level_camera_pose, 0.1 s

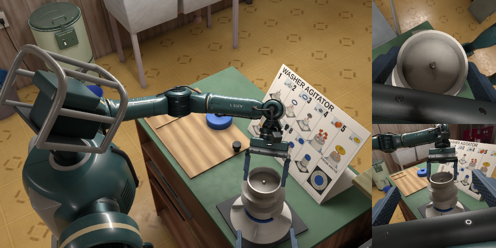R 117 865 480, 8 6 99, 99 -11 -7, 110. L 156 993 735, -19 71 -68, -97 -1 26, 99. Base. Camera 1202, -6 71 70, 100 8 0
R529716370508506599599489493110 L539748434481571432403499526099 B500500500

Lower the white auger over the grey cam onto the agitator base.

L539748434481571432403499526110
